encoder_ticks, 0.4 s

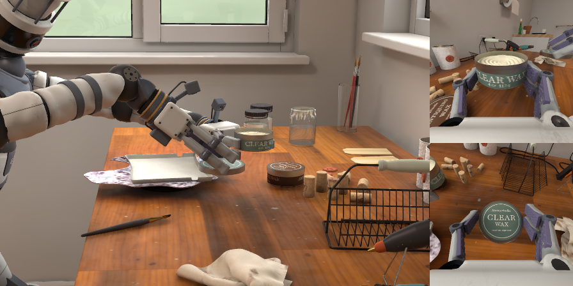R joints 149 78 75 117 66 61 40, 541 -352 129, 79 -1 -62, 7 -99 11, 88. L joints 108 12 95 71 44 -1 34, 628 -158 107, 52 -86 -2, -86 -52 0, 83. Torso joints 312. Camera 410 -1655 452, 9 97 -22, 100 -9 1
3746,2930,2906,3385,2800,2742,2498,88,3279,2184,3124,2851,2545,2038,2440,83,312

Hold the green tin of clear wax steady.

3643,2957,2828,3420,2631,2629,2603,70,3278,2184,3126,2852,2544,2038,2440,70,312
